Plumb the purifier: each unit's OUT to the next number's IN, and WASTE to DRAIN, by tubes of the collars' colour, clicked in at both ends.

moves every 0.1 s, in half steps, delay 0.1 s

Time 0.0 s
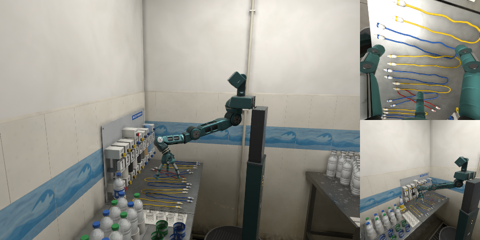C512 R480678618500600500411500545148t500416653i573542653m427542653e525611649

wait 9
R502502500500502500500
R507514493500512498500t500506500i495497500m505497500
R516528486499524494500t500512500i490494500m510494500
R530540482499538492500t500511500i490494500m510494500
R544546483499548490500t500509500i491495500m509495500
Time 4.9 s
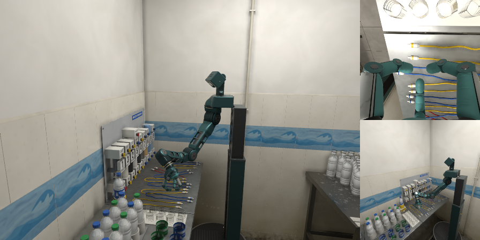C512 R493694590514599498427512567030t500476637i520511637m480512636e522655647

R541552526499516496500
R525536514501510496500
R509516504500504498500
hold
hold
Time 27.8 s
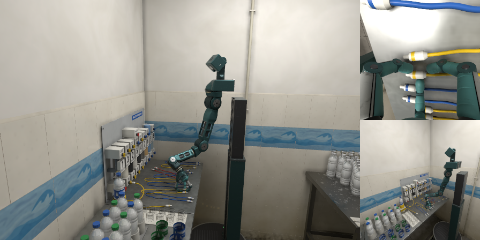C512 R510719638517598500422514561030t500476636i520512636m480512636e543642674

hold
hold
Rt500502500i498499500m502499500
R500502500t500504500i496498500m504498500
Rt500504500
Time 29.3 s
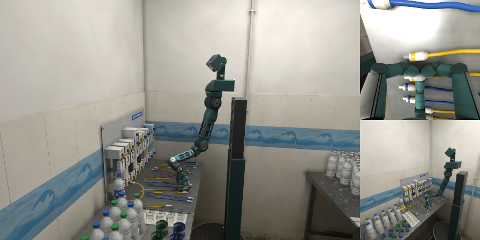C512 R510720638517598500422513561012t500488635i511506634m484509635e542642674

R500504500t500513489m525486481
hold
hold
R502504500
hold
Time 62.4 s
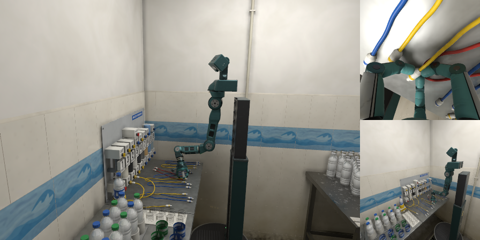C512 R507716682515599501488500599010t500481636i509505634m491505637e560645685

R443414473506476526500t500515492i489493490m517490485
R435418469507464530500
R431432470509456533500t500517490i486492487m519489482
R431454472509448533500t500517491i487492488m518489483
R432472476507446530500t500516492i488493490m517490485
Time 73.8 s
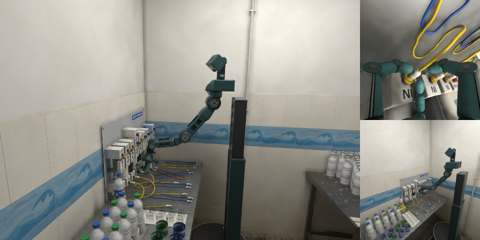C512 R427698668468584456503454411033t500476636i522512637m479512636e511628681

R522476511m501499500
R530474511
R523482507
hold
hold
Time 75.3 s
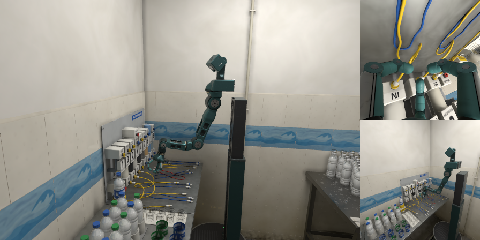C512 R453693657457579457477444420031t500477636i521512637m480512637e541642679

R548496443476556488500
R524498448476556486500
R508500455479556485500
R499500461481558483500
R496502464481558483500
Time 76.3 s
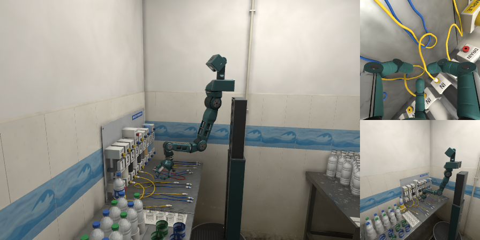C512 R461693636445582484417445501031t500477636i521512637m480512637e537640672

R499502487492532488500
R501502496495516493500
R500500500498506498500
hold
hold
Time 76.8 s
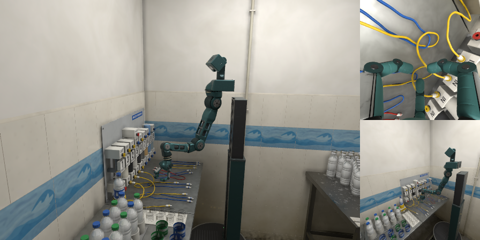C512 R460694634449586491415452520031t500477636i521512637m480512637e535639670

B500500501
B504500509
B510500525
R499500498 B518501544
R497502497 B524501559
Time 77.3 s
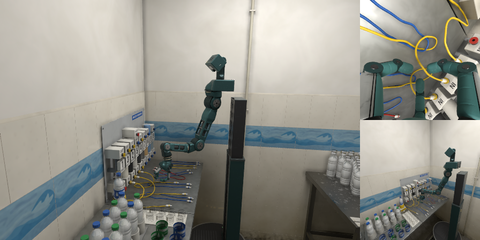C512 R461693627450585487414451515031t500477636i521512637m480512637e532639668

B528502567
R497504497 B529502570
B528502567
B524501557
B518501543
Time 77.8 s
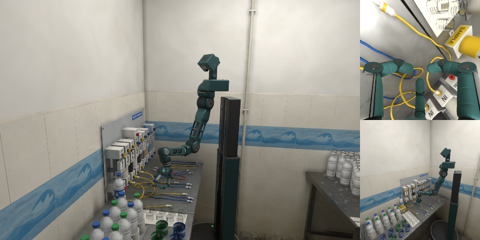C512 R462694598454586477413452494031t500477636i521512637m480512637e523639656

B511500527
R500496512
hold
hold
hold
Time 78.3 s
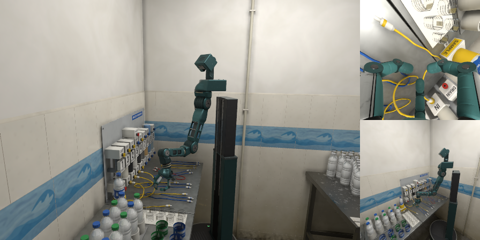C512 R464693594455586474413452490031t500477636i521512637m480512637e521639654

hold
hold
hold
hold
hold
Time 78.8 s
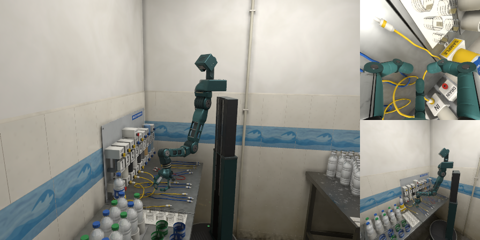C512 R463694595455586474413452490031t500477636i521512637m480512637e521639654

hold
R503502492499514494500
R505504489499528487500
R510506485497544479500
R514508483496554476500
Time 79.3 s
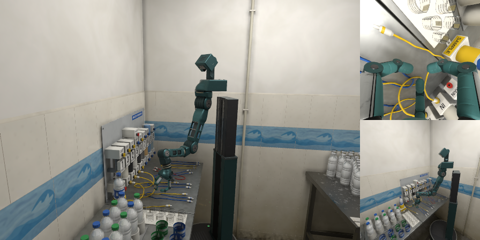C512 R465694592458589481409459507031t500477636i521512637m480512637e519638651

R517508480497560472500
R519508481497560472500
R521504482498560470500
R520502487500560471500
R519500489500560471500
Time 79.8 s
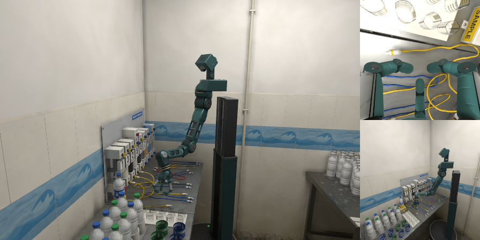C512 R470696588476597497418481555031t500477636i521512637m480512637e516635647

R523502491501560469500
R524504489502558468500
R525512490502558468500
R527526491502558471500
R529538495502556471500
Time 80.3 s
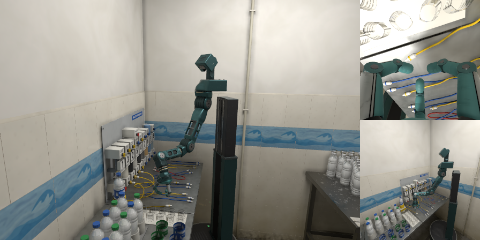C512 R477699586504600504455498589031t500477636i521512637m480512637e513634646

R527542498501546477500
R521538501501534484500
R512522500500518493500
R504508500
hold
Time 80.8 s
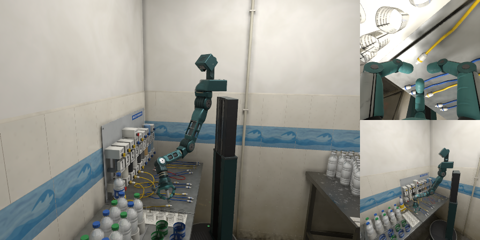C512 R482706585518598502479502598031t500477636i521512637m480512637e514634647

hold
R497516501
R495534504500502500500
R495542504
R495540504
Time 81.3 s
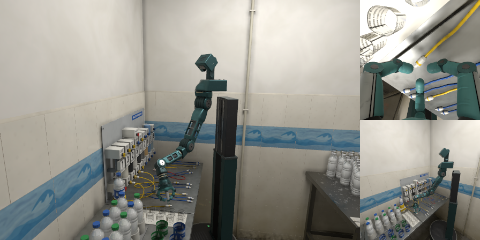C512 R481712586518598502480502598031t500477636i521512637m480512637e512633645

R496536502
R498534503
R499526502
R500516500
hold
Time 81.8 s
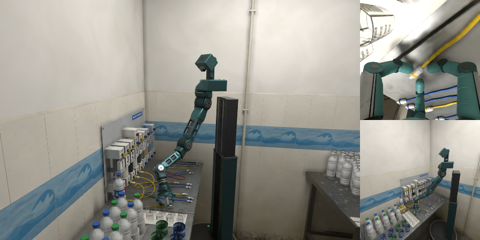C512 R481719586518598501480502598030t500477636i520512636m480512637e509630642

R500502500
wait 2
Rt500502500i498499500m502499500
Rt500504500i496498500m504497500
R500502500t500504500
R501502498t500504500i496498500m504497500
Rt500504500i496498501m504497500
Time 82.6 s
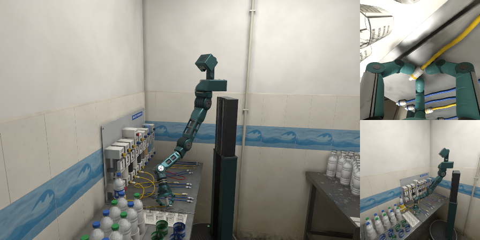C512 R481720586517598501480502598022t500481636i517510636m483510637e508630642

Rt500499500m504497500
Rt500498500i496498501m500500499
Rt500504498i495497497m506497496
Rt500512493i488493490m514492489
Rt500518488i481489482m520488482
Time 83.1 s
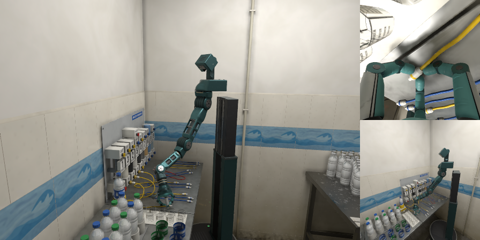C512 R481720586517598501480502598016t500481637i513507636m486508636e508630642

Rt500519487i481489482m521488481
hold
Rt500516491i487492489m515491487
R500502500t500515492i488493491m513492489
Rm513492488
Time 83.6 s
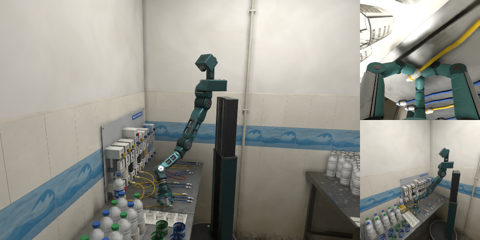C512 R481720586517598501480502598012t500481636i510506634m490506635e508630642

R500502500i488493490m514492488
hold
R499502502
Rt500518489i486492487m516491485
Rt500517490i487492488m515491486
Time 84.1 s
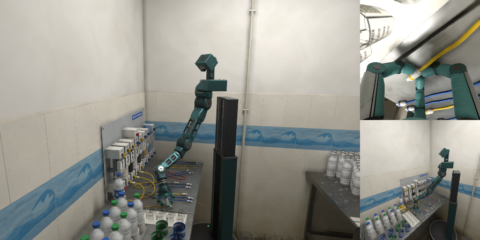C512 R481720586517598501480502598012t500481637i510506634m490506636e508630642

R500502500t500518489i485491487m517490484
Rt500520487i483490484m519489481
Rt500521486i482490483m520489480
hold
hold
hold
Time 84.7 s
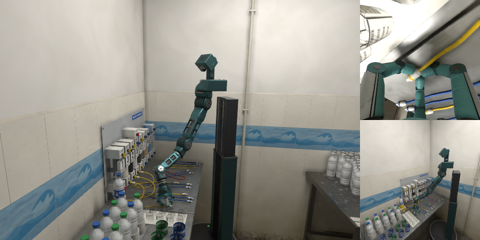C512 R481720586517599501480502598011t500481636i509505634m490506636e508630642

hold
hold
hold
hold
hold
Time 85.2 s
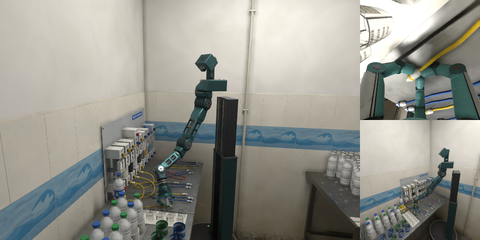C512 R481720586517599501480502598011t500481637i509505634m491505636e508630642

hold
hold
hold
hold
hold
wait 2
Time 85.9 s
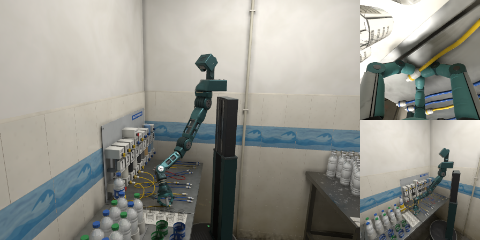C512 R481720586517599501480502598010t500481637i509505634m491505636e508630642

hold
hold
R495482508494494506500
R489460517485486512500
R486440529481482519500t500519488i484491486m517490484
R485428538477478525500t500520487i483490485m518490482
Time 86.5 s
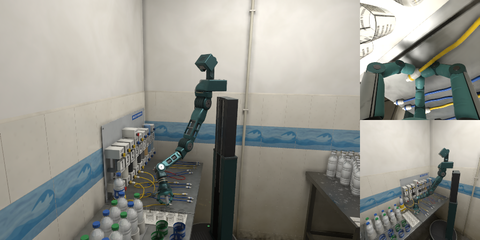C512 R479715588512599496474507596010t500481637i509505634m491505635e515636651

R485422542476476530500t500521486i482490483m519489481
R482416543473472538500
R479412541472468544500
R485414535471464548500
R487418527473462549500
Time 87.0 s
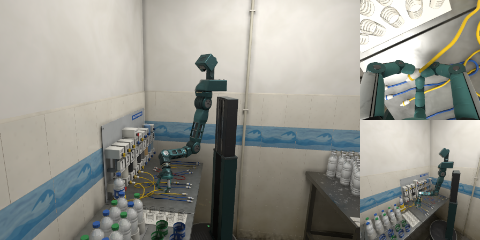C512 R474694598483595473448515584010t500481637i509505634m491505635e530644667

R493424519476462551500
R497428512479462551500
R498434506482460550500
R497438501484458551500
R495440497486456551500
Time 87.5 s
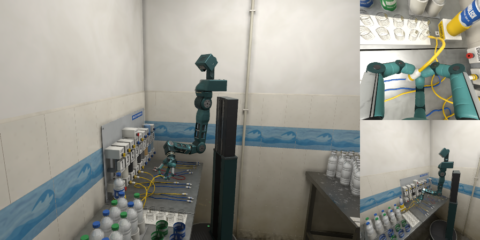C512 R472675601459574446419498559010t500481637i509505634m491505635e539645673

R491446496491458551500i483490484m518490482
R481450493495458552500t500519488i485491486m516491484
R474454493501456550500t500517490i488493490m513492488
R474464493504464543500t500518489i486492488m515491486
R477478495506474532500t500520487i484491485m517490483
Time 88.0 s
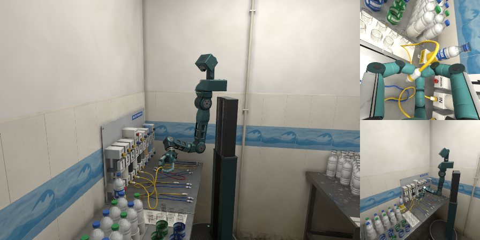C512 R468661599456551426412461526010t500481637i509505634m491505635e534645672

R485490497504486517500t500518489i487492489m514492487
Rt500517490i488493490m513492488
R500498500500500500500
hold
hold
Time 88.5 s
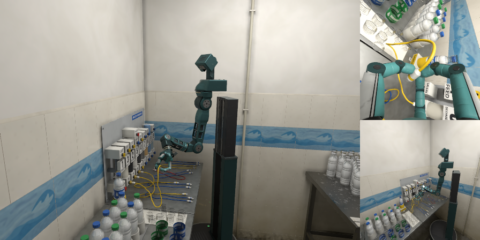C512 R465659598457548423414451517010t500480637i509505634m491505636e532644671

hold
hold
hold
B499500499
B490500492
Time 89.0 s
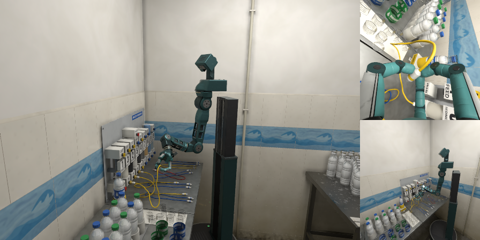C512 R465659598457548424414451517010t500480638i509505634m491505636e532644671

B475500481
R503498502 B458501467
B448502457
B443503453
R505494512 B445503456
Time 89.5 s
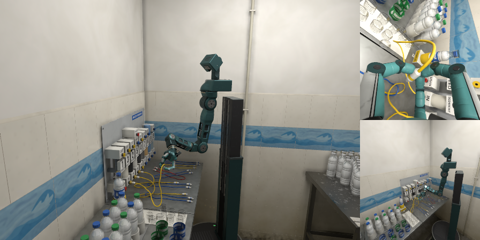C512 R475659610451549428416451524010t500480638i509505634m491505635e551644678

B454502463
B468502475
B485501487
R492506492
hold
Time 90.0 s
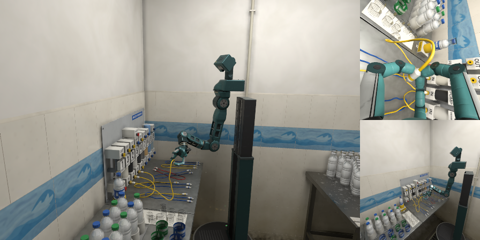C512 R487658622444548433419451533010t500480638i509505634m491505635e565644681

hold
hold
hold
hold
hold
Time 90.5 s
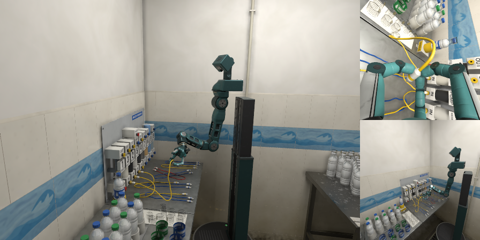C512 R487659622444548432419451532010t500480638i509505634m491505635e565644681

hold
R497500503
hold
B500500500
hold
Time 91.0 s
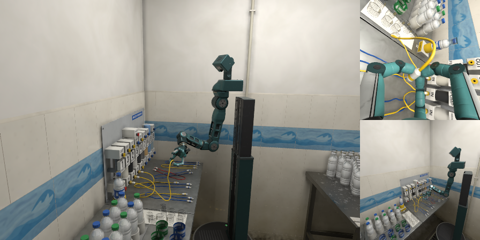C512 R486659622444548432419451532010t500480638i509505634m491505635e565644681

hold
hold
hold
hold
R491494501504490510500
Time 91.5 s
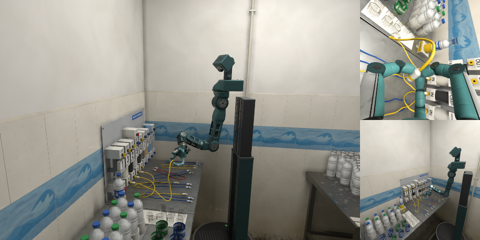C512 R486659622444548432419451532010t500480638i509505634m491505635e565644681

R478486502511480522500
R458480507519470534500
R446480510526464541500
R437482515532462543500t500519488i486492487m515491485
R432484517534462542500t500521486i484491485m517490483
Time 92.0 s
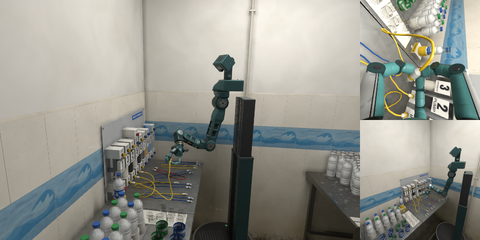C512 R478655623449545427430429505010t500480638i509505634m491505635e552641679

R428486522535462541500t500522485i482490483m519489481
R427484526538460539500
R423478529540460538500
R420470532541460536500
R413462538542460530500
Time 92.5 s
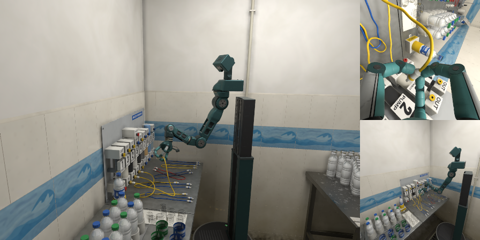C512 R459651630458554427464416459010t500481637i508505634m491505635e533633676

R407454542545458527500
R398450542547460522500
R396454542545464516500
R411466532537474511500
R435480521527482507500
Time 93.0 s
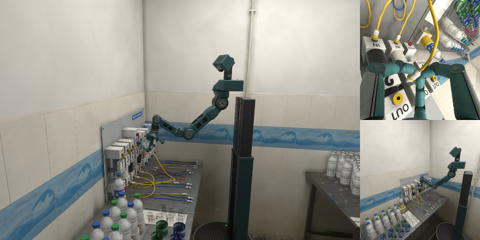C512 R434640642470573439500436423010t500481637i508505634m491505635e510611673

R468492509516492504500
R490496502506498502500
Rt500521486i484491485m517490483
Rt500518490i488493490m513492488
hold
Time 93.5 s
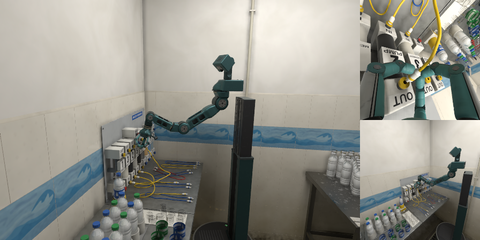C512 R428638644471578444506443418010t500480638i508505634m491505635e507607672

hold
Rt500518489
hold
R503500499
hold
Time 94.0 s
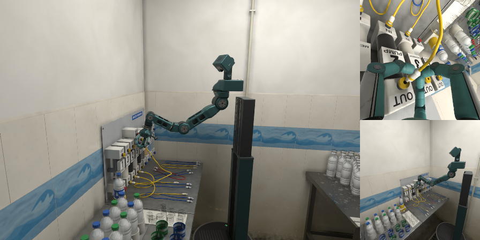C512 R428638644471578444506443418010t500480638i508505634m491505636e507607672

hold
hold
hold
hold
hold
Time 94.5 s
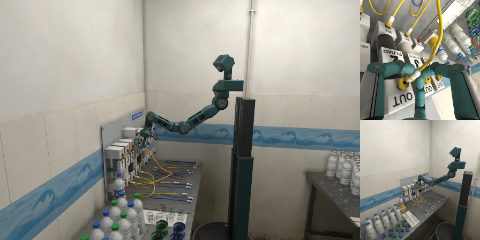C512 R428639643471578444506443418010t500480638i508505634m491505636e507607672

hold
hold
hold
R491500501501494498500
R484500502501492498500
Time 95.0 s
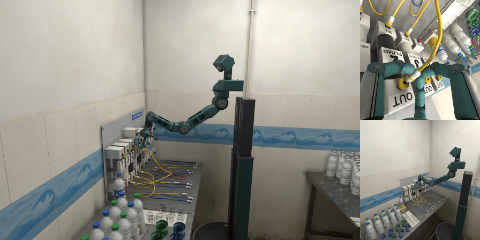C512 R428639643472578444506443418010t500480638i508505634m491505635e506606672

R482498501501494498500
R487500501
R488498502
R490498502
R488496502
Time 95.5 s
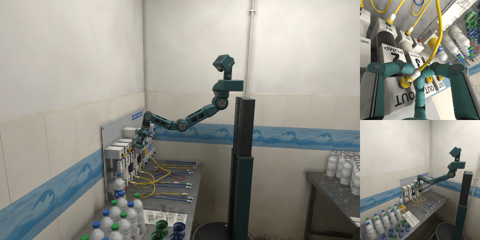C512 R425639644475579443508443418010t500480638i508505634m491505635e503602672

R486496503t500520487i486492487m515491485
R486496503t500522486i484491485m517490483
Rt500523484i482490483m519489481
R488496502499500502500
hold
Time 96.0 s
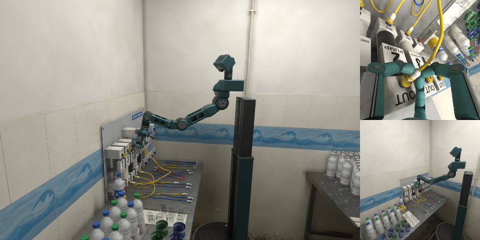C512 R424638644475579443508443418010t500480638i508505634m492505635e503600672

R487496501
R481496503
R474496505
R470496505
R465494505
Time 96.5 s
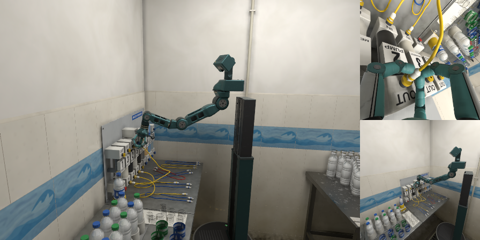C512 R424638644476579443508443418010t500480638i508505634m492505635e501597672

hold
R467494506
hold
hold
R469494507
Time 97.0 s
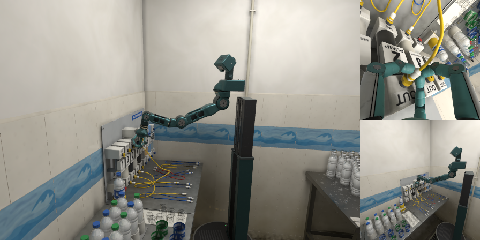C512 R423638644476579443508443418010t500480638i509505635m492505635e500596672

hold
hold
hold
R464492509
R461492510
R461490510
